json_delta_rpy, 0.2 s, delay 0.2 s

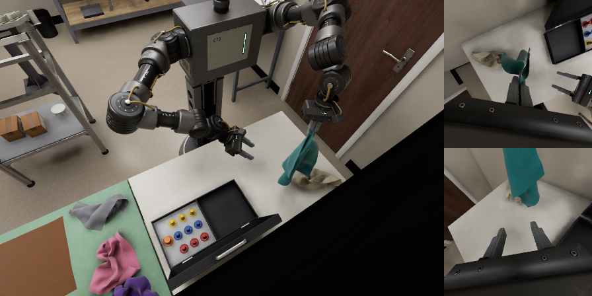R 527 -109 1028, 46 63 -62, 80 -60 0, 52. L 642 41 1201, 15 -10 -98, -57 -82 0, 2. Base. Camera 896 -499 1835, -46 30 -84, 49 87 5

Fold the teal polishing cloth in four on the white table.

{"right": {"position": {"x": 2.4, "y": -0.7, "z": 0.0}, "rotation": {"roll": 0.4, "pitch": -0.1, "yaw": 0.7}, "grip": 0.50}, "left": {"position": {"x": 0.8, "y": 2.7, "z": 0.0}, "rotation": {"roll": 0.3, "pitch": -0.1, "yaw": -6.8}, "grip": 0.00}}
